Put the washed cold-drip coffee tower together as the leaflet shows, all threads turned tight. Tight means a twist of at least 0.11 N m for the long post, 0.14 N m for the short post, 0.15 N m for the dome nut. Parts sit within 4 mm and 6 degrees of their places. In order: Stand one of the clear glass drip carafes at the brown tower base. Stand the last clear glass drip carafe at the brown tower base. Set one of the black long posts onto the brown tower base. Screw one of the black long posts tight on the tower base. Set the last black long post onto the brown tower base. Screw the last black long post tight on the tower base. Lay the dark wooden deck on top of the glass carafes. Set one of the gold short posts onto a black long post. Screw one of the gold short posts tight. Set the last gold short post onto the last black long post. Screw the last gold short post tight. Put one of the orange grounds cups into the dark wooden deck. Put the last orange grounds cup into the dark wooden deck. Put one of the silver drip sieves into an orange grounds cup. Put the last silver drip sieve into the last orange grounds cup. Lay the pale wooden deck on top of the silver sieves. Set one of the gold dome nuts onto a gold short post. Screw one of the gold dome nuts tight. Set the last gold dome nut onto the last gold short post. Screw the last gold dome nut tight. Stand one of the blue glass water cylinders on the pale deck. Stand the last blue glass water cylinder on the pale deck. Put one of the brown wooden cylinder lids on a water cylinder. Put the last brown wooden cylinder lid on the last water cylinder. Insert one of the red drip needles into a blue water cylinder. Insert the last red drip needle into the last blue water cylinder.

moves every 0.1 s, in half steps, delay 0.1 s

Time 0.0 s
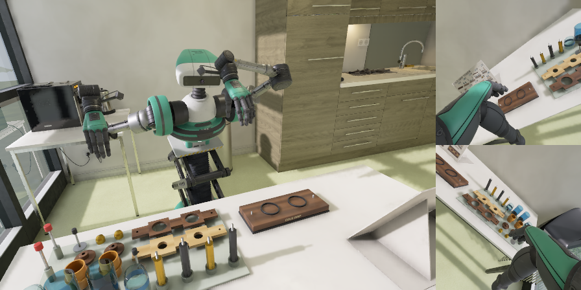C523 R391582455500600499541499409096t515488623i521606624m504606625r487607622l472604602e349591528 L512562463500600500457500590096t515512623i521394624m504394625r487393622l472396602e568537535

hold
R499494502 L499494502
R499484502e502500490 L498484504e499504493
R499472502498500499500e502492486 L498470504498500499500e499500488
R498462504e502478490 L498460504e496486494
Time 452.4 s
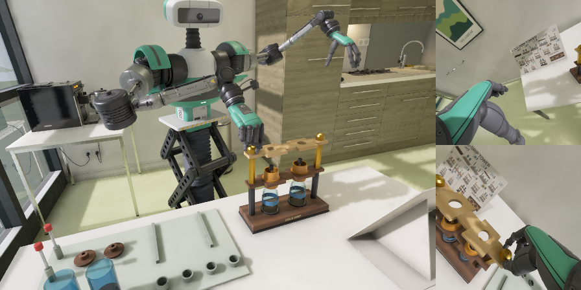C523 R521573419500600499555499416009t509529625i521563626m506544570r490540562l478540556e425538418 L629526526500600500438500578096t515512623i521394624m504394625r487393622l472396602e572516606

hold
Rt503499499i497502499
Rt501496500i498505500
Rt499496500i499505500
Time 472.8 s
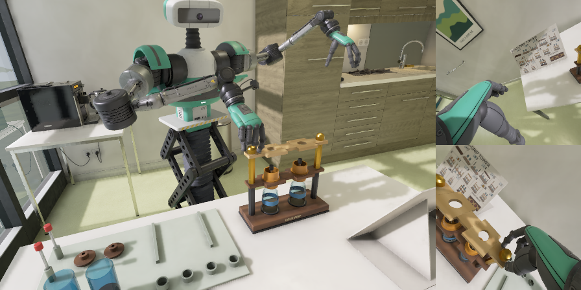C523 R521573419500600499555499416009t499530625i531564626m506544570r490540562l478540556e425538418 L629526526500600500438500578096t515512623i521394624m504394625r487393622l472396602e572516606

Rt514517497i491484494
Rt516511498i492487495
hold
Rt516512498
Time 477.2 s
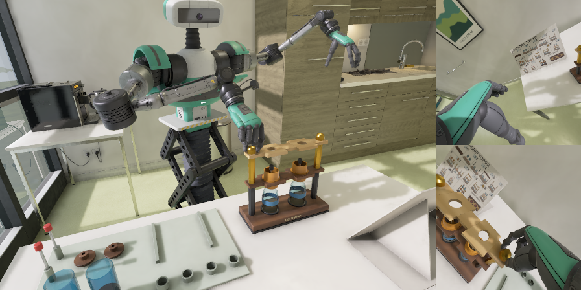C523 R521572419500600499555499416003t503534625i528560626m507544570r490540562l478540556e425538418 L629526526500600500438500578096t515512623i521394624m504394625r487393622l472396602e572516606

Rt515515495i493486493
Rt515517494i493485493
Ri494484494
Rt512519493i496483494
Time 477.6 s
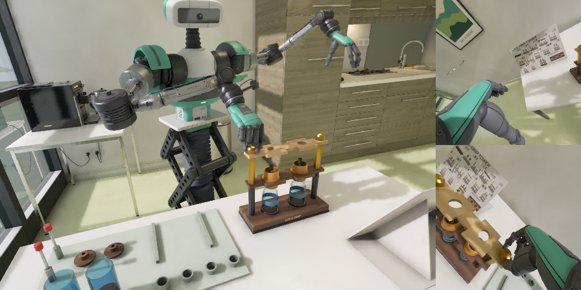C523 R521573419500600499555499416009t509530625i522563626m506544570r490540562l478540556e425538418 L629526526500600500438500578096t515512623i521394624m504394625r487393622l472396602e572516606

Rt510520493
Rt503500500i497502500
Rt501497500i498505500
Rt500496500i499505500
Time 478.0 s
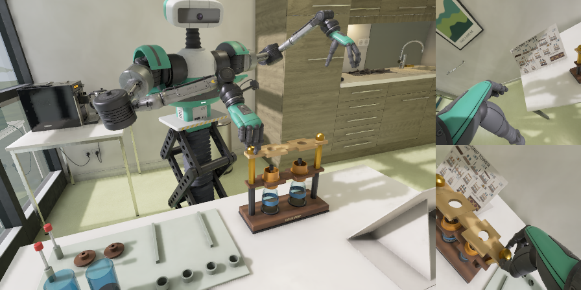C523 R521573419500600499555499416011t517528625i516565626m507544570r490540562l478540556e425538418 L629526525500600500438500578096t515512623i521394624m504394625r487393622l472396602e572516606

Rt495497500i504503500
Rt488501500i511499500
Rt483506500i515495500
Rt485508499i513492499
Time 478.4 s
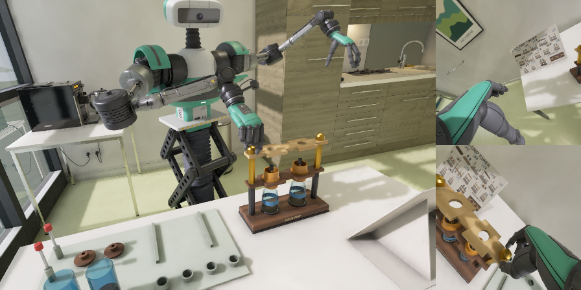C523 R521573419500600499555499416017t512525625i520569626m507544570r490540562l478540556e425538418 L629526526500600500438500578096t515512623i521394624m504394625r487393622l472396602e572516606

Rt495510499i505491499
Rt506513499i496487498
Rt513516498i491484495
Rt516511499i492487496
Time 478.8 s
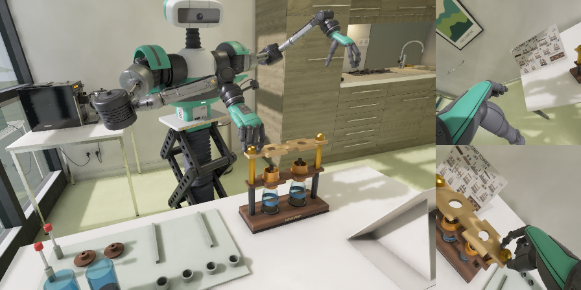C523 R521573419500600499555499416002t500535624i530559625m506544570r490540562l478540556e425538418 L629526526500600500438500578096t515512623i521394624m504394625r487393622l472396602e572516606

hold
Rt515511498i494487495
Rt515513496i494486494
Rt515514495i493486493
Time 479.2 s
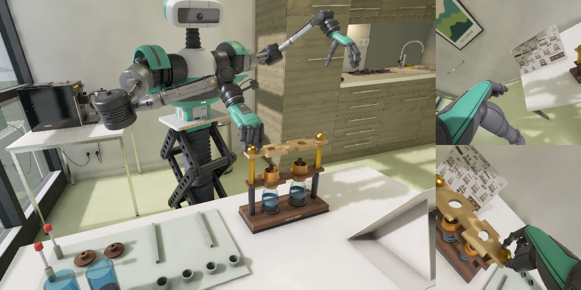C523 R521572419500600499555499416004t503533625i527561626m506544570r490540562l478540556e425538418 L629526526500600500438500578096t515512623i521394624m504394625r487393622l472396602e572516606

Rt515516494
Rt515517494i495484494
Rt513519494i496484494
Rt512519494i497483494
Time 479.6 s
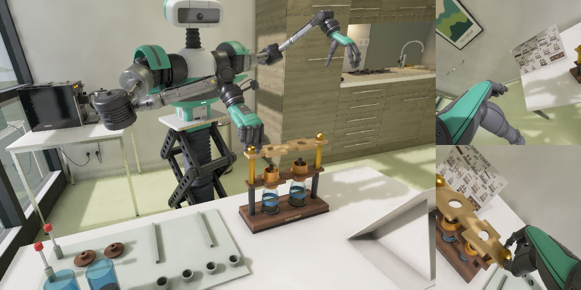C523 R521573419500600499555499416009t509530624i521563625m506544570r490540562l478540556e425538418 L629526526500600500438500578096t515512623i521394624m504394625r487393622l472396602e572516606

Rt506500500i496501500
Rt505497500i498504500
Rt504496500i499506500
Rt499497500i502504500
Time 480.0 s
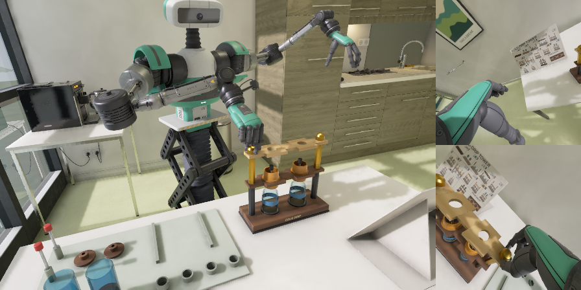C523 R521573419500600499555499416012t515527625i515566626m507544570r490540562l478540556e425538418 L629526526500600500438500578096t515512623i521394624m504394625r487393622l472396602e572516606

Rt492499500i508501500
Rt485504500i514496500
Rt484508500i514492500
Rt491509499i509492499
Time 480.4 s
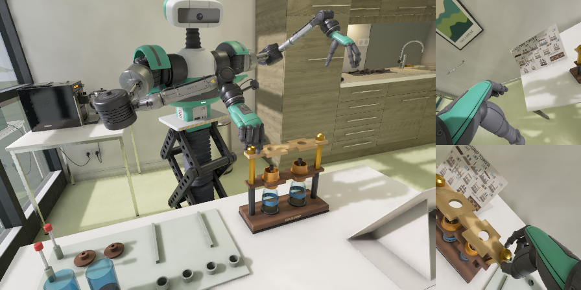C523 R521573419500600499555499416016t508525625i523569626m507544570r490540562l478540556e425538418 L629526526500600500438500578096t515512623i521394624m504394625r487393622l472396602e572516606

Rt502512499i500489498
Rt511516498i493485496
Rt514516497i491483495
R500500500t515511499i492488496
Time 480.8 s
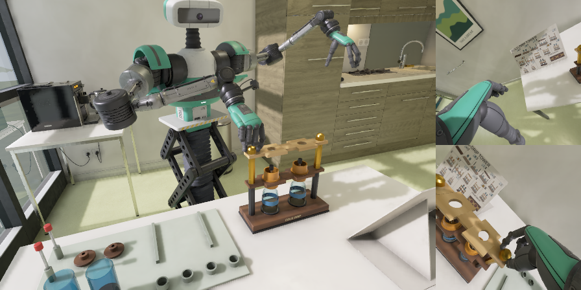C523 R521573419500600499555499416001t501535625i530558625m506544570r490540562l478540556e425538418 L629526526500600500438500578096t515512623i521394624m504394625r487393622l472396602e572516606

Rt515511498
Rt516511497i493488494
Rt516513496i493487494
Rt516514495
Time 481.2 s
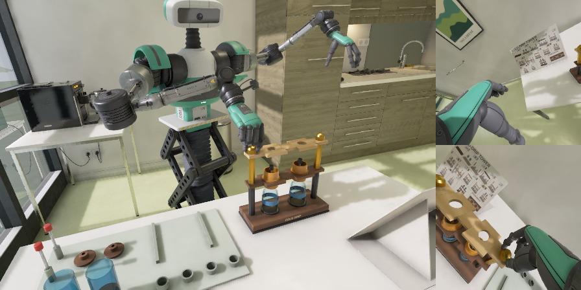C523 R521573419501600499555499416003t503533625i527560626m507544570r490540562l478540556e425538418 L629526526500600500438500578096t515512623i521394624m504394625r487393622l472396602e572516606

Rt516516495i493486494
Rt516517494
Rt516518494i496484494
hold
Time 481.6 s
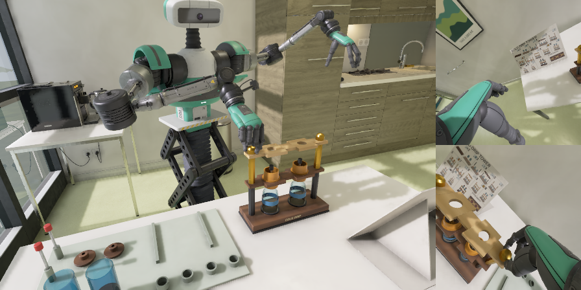C523 R521573419501600499555499417007t506531624i520563625m506544570r490540562l478540556e424538418 L629526526500600500438500578096t515512623i521394624m504394625r487393622l472396602e572516606

Rt511514496i499487496
Rt510503499i498498499
Rt510495501i497506500
Rt509495501i497506500
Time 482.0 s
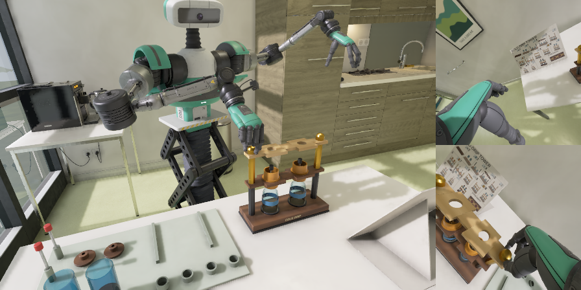C523 R521573419501600499555499417010t508529624i517564626m507544570r490540562l478540556e424538418 L629526525500600500438500578096t515512623i521394624m504394625r487393622l472396602e572516606

Ri499504500
Rt500498500i500502500
Ri501500500
Rt500501500i500499500
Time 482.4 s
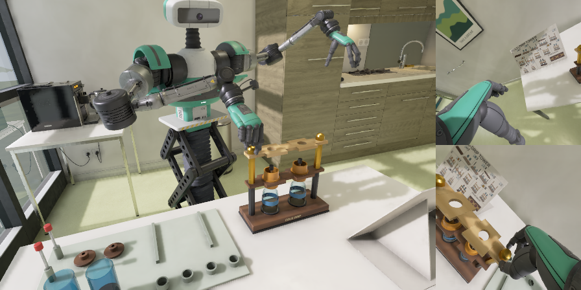C523 R521573419500600499555499416017t516525625i515570626m507544570r490540562l478540556e425538418 L629526526500600500438500578096t515512623i521394624m504394625r487393622l472396602e572516606

Rt499500500m500500502r500500501
Rr500500502l500500502
Rm500500502
R500500500500502500500t500497500i500503500m500500502r500500502
R500500500500508500500m500500502r500500502l501500501e505494498
R500500500500512500500l501499502
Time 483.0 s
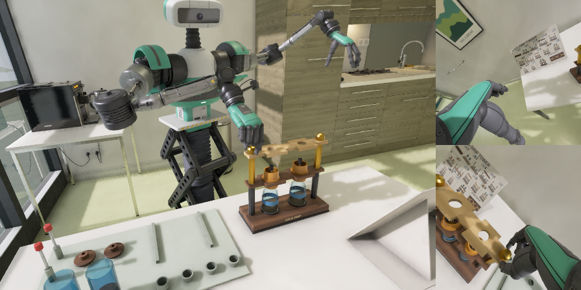C523 R521573419500600499554499416018t515524625i515570626m507543572r490540564l478540558e425538418 L629526526500600500438500578096t515512623i521394624m504394625r487393622l472396602e572516606

R497498501500514500500l501500501
R497500501500512500500l500499501
R500500500500510500500
R500500500500506500500
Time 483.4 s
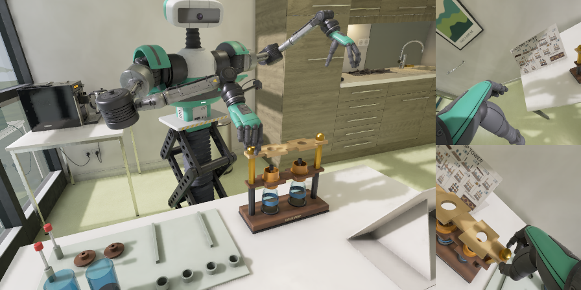C523 R521573419500600500546499411021t515522625i515573626m507543574r490540566l479540559e427538418 L629526526500600500438500578096t515512623i521394624m504394625r487393622l472396602e572516606

hold
hold
R500498500500502500500t500505500i500494500
R500498500500504500500t500511500i500489500
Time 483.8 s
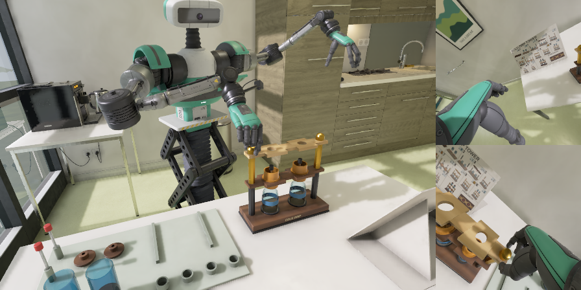C523 R521573419500600500544499410021t515522625i515572626m507543574r490540566l478539559e428538418 L629526526500600500438500578096t515512623i521394624m504394625r487393622l472396602e572516606

R502498501500504500500t500510500i501489500
R500500500500504500500t501512497i502488497m500500499r500500499l501500499
R500500500500504500500t503527490i505473489m500500497r500500497l501501498
R500500500500504500500t505540479i507461478l501500497
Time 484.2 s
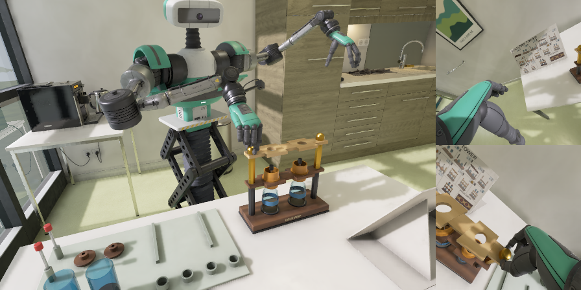C523 R521573419501600500541499409011t515529625i516565626m507543573r490540565l479539559e428538418 L629526526500600500438500578096t515512623i521394624m504394625r487393622l472396602e572516606

R500500500500508500500t505541478i507460477m500500497r500500497l501500497
R502498501500512500500t505543477i507458475m500500497r500500497l500500498
R502498501500514500500i508458476m500500497r500500497l500500498
R500498500500516500500m500500497r500500497l500500498
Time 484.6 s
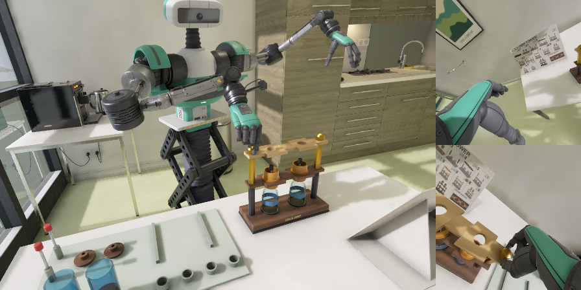C523 R521573419501600500534499406009t514530624i515564625m507544569r490540561l479539556e430539418 L629526526500600500438500578096t515512623i521394624m504394625r487393622l472396602e572516606

R500498500500516500500m500500497r500500497l501501498
R500498500500516500500
R498498499500516500500t509542478i508459477m500500497r500501498l500501498
R498498499500516500500
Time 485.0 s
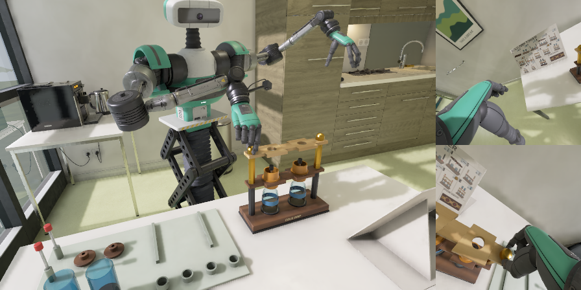C523 R521573419501600500522499403008t512531624i515564625m507544566r491540559l479540553e434539419 L629526526500600500438500578096t515512623i521394624m504394625r487393622l472396602e572516606

R498498499500516500500t511541479i508460478m500501498r499501498
R498498499502516501500
R498498499502516501500t512541479m500501499r499501499l500501499e516490499
R498498499499516502500
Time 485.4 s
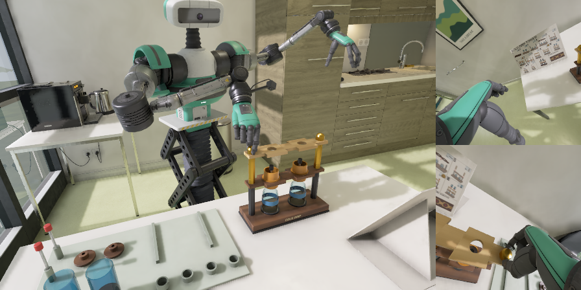C523 R521573419501600500511500401008t510531624i516564625m507544563r490541557l479541552e437540419 L629526526500600500438500578096t515512623i521394624m504394625r487393622l472396602e572516606

R498498499499512502500
R498498499500508500500t514541479i507461479r500502499e509490500
R498498499500508500500
R498500499500500500500
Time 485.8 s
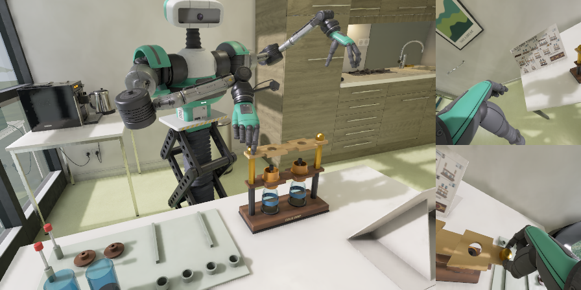C523 R521573419501600499503499400009t510531624i516564625m507545563r490543556l478541551e439538419 L629526526500600500438500578096t515512623i521394624m504394625r487393622l472396602e572516606

hold
Rt515541479
hold
Rt516541478
Rt516540480i507462480
Rt508520493i502481493
R500498500t499500500i500500501
Rt499499500i500501500e501492498
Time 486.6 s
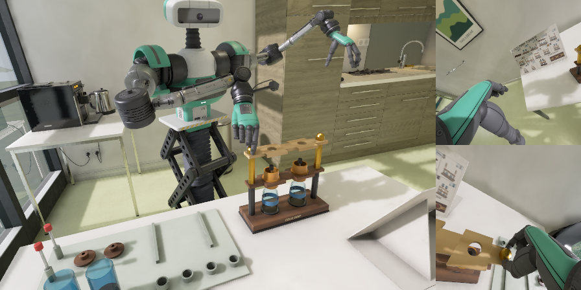C523 R521573419501600499504499400009t511530624i516564625m507545563r490543556l478541551e439538419 L629526526500600500438500578096t515512623i521394624m504394625r487393622l472396602e572516606

Rt500499500i500502500
Rt501499499i500502499
Rt501498500i501503500
Rt503490500i500509500m500499505r500499502l501498502
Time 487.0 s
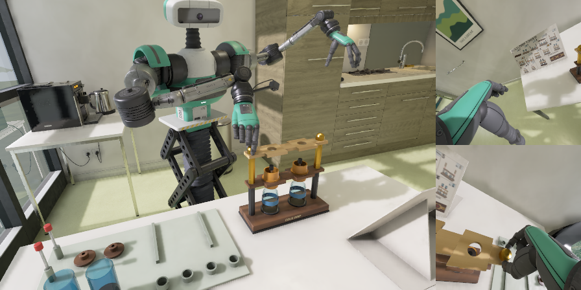C523 R521573419501600499504499400013t510527624i516567625m507545563r490543556l478541551e439537418 L629526526500600500438500578096t515512623i521394624m504394625r487393622l472396602e572516606

Rt504491500i499507500m500500506r500498506l500498505
Rt504495501i499503500m500500506r500498504l501498505
Rm499500506r500497504l500499503
Ri499499500m499499505r500498504l500500502
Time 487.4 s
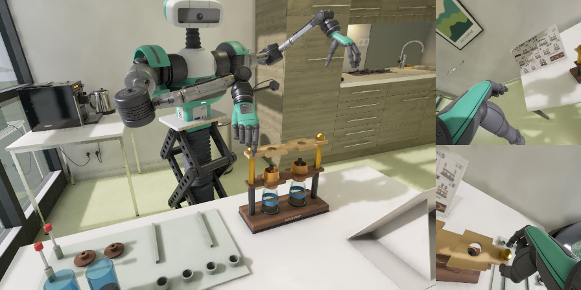C523 R521573419501600499504499400025t514519624i516574625m507544569r490541560l478539555e439537418 L629526526500600500438500578096t515512623i521394624m504394625r487393622l472396602e572516606

Rl500500502e499490497
R500488500m500500502e503474495
R500470500r500501502l501500502e502460492
R500458500e501456494
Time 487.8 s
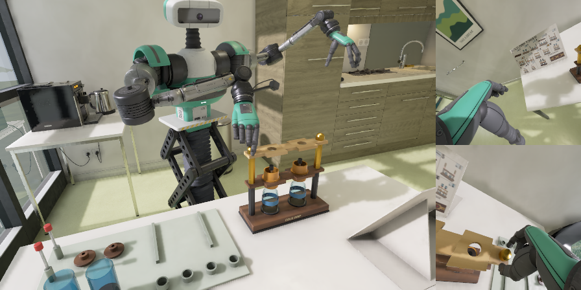C523 R521572419501600499504499400024t515520625i515573625m506543573r490539564l478539558e439534418 L629526526500600500438500578096t515512623i521394624m504394625r487393622l472396602e572516606

R500456500e498458495
R497468501l500500501e503466497
R497486501r500500501
hold
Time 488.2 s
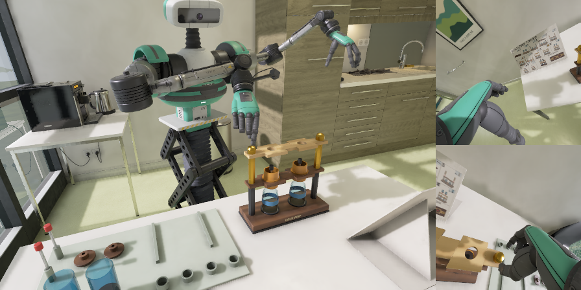C523 R521564419501600499504499400024t515520625i515573625m506544574r490540566l479539559e439526417 L629526526500600500438500578096t515512623i521394624m504394625r487393622l472396602e572516606

hold
hold
R500500500t500499500i500502501m500500502
Rt500492501i501511502m499501513
Rt500480501i504521501m498517537
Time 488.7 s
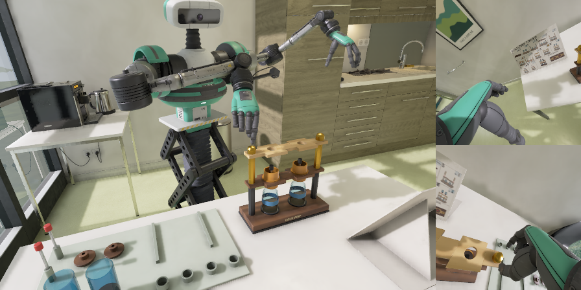C523 R521563419501600499504499400024t515520625i515574626m506544574r490540566l479539560e439525417 L629526526500600500438500578096t515512623i521394624m504394625r487393622l472396602e572516606

Rt500473499i507526499m498540547
Rt501476497i505519497m500554534
Ri505512497m502547514
Ri503505499m502527502
